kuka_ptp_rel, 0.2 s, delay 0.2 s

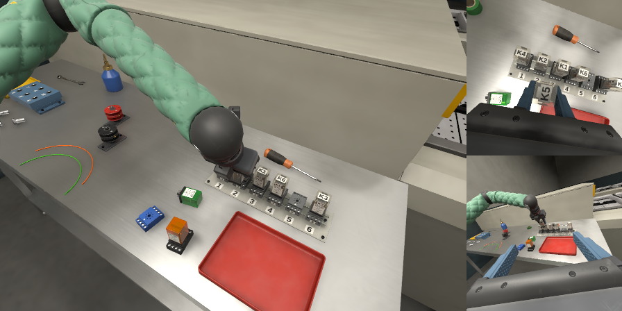R joints 29 31 5 137 -89 70 -8, 591 -186 266, 38 92 -9, 92 -39 -2, 110. L joints 125 47 -123 116 -99 86 114, 751 293 137, 31 37 -87, 76 -65 0, 34. Torso joints 533. Camera 630 -95 564, 20 70 -68, 97 -25 2

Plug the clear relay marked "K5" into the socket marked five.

R: PTP_REL {A1 0.16, A2 0.03, A3 -0.03, A4 -0.01, A5 0.01, A6 0.02, A7 0.13}
L: PTP_REL {A1 -1.05, A2 0.60, A3 1.02, A4 -1.84, A5 -0.48, A6 -5.98, A7 -13.80}
L: GRIP(24.5)
SET_torso({t1 -1.1})
